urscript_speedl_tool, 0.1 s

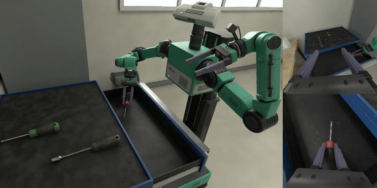R -43 581 844, -4 77 -63, -100 0 7, 27. L 201 255 616, -90 42 -12, -15 -4 99, 80. Camera 1475, 3 52 85, 100 -6 0

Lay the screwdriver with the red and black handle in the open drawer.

speedl(in_tool([-0.025, 0.000, 0.030, 0.00, 0.00, 0.00]), a=5) # right
rq_move(255) # right
speedl(in_tool([0.000, 0.000, 0.000, 0.00, 0.00, 0.00]), a=5) # left
rq_move(0) # left
